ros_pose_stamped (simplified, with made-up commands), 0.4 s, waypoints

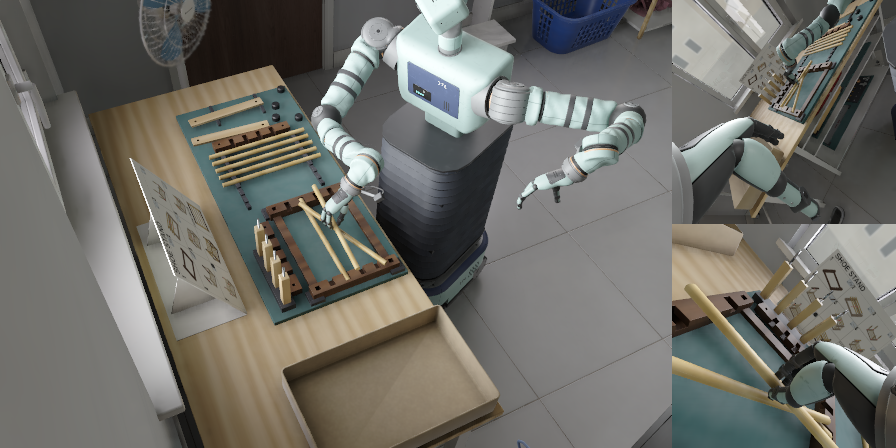R 573 32 83, 1 0 -100, 93 -36 1, 9, tips 13 31 105, 18 53 107, 3 52 108. L 298 464 281, 0 0 -100, -76 64 0, 81, tips 13 10 103, 18 -89 104, 3 -90 105. Base. Camera 1461 819 1489, -48 -43 -76, -67 74 1
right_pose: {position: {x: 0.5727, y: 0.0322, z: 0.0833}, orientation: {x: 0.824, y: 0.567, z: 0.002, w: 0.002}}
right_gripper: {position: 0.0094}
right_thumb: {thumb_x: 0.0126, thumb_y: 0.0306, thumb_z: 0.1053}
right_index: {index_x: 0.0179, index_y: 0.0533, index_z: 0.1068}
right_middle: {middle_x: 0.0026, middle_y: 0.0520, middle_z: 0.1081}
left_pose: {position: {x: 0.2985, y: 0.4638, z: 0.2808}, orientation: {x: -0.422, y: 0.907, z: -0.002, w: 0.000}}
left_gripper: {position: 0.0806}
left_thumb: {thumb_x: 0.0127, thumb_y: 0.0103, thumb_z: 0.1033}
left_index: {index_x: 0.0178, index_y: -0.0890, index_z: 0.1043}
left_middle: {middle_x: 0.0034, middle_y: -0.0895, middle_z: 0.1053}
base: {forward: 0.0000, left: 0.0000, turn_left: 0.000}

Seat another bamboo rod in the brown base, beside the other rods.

right_pose: {position: {x: 0.5633, y: 0.0367, z: 0.0685}, orientation: {x: 0.824, y: 0.567, z: -0.003, w: 0.002}}
right_gripper: {position: 0.0000}
right_thumb: {thumb_x: 0.0128, thumb_y: 0.0376, thumb_z: 0.1028}
right_index: {index_x: 0.0181, index_y: 0.0495, index_z: 0.1056}
right_middle: {middle_x: 0.0030, middle_y: 0.0468, middle_z: 0.1063}
left_pose: {position: {x: 0.2988, y: 0.4637, z: 0.2808}, orientation: {x: -0.422, y: 0.907, z: -0.002, w: 0.001}}
